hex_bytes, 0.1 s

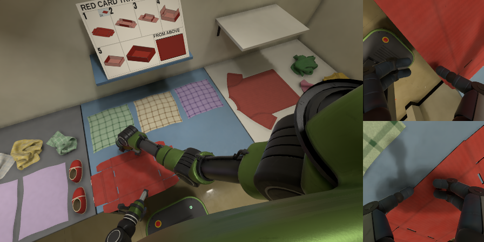R -272 935 345, 13 99 -3, 95 -14 -27, 34, tips 0 -26 130, 12 25 130, -12 25 130. L -179 944 89, 14 90 42, 29 -44 85, 44, tips 0 31 129, 12 -30 130, -12 -30 131. Base. Camera 939, 0 86 50, 100 0 0

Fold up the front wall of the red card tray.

800800800800800800B91800800800800800800800800800800800800800800800A61800800800800800800800800800800800800
